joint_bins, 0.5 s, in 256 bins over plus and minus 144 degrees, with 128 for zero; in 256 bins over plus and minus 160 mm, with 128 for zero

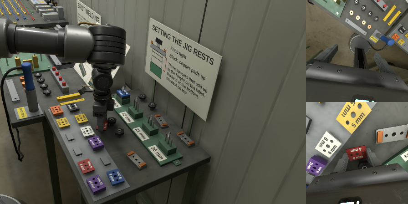R joints 90 48 -121 103 -59 -7 19, 473 -368 12, 1 0 -100, 83 56 1, 55. L joints 126 28 -88 136 -78 36 -157, 352 160 349, 0 0 -100, 0 -100 0, 110. Torso joints 788. Base. Camera -126 -1008 683, 70 48 -53, 61 -79 10

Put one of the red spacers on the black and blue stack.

129 128 129 130 127 128 130 103 128 128 128 128 128 128 128 255 128 128 128 128
